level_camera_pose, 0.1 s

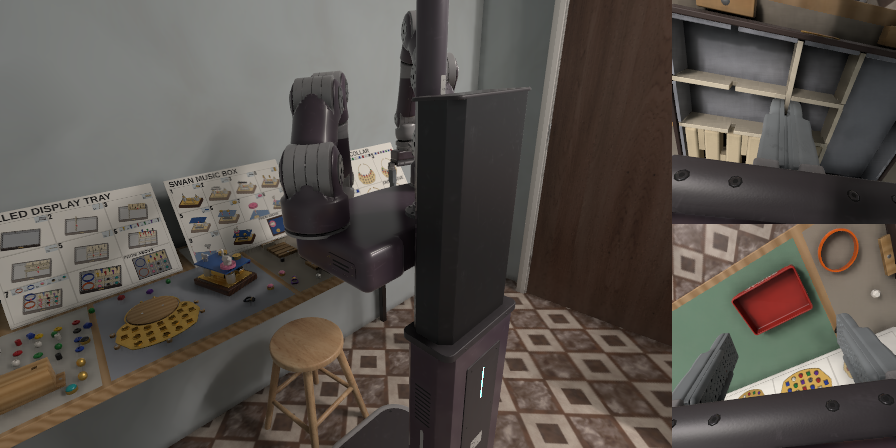R 222 320 1161, 0 100 1, -93 0 -36, 94. L -2 469 1007, 0 100 0, -78 0 -63, 3. Base. Camera 497, -3 36 93, 100 7 0
R555580540500600501407500464094 L500617502500600500422500437003 B500500500

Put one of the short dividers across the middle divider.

L499617502500600500422500437000
